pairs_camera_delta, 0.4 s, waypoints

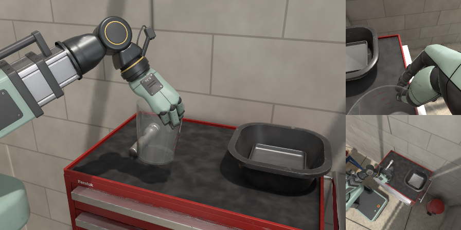R 2 5 774, 23 58 78, 63 52 -58, 0, tips 13 41 124, 22 54 126, 1 54 124, -10 40 59. Camera 525, 0 -91 -40

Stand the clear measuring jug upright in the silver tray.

position x=+105 y=-41 z=-10 rotation rx=+0.2 ry=+5.4 rz=+2.4 grip=+1 thumb thumb_x=+6 thumb_y=+30 thumb_z=-14 index index_x=-2 index_y=-14 index_z=-6 middle middle_x=+4 middle_y=-13 middle_z=-7 ring ring_x=+0 ring_y=+2 ring_z=-4
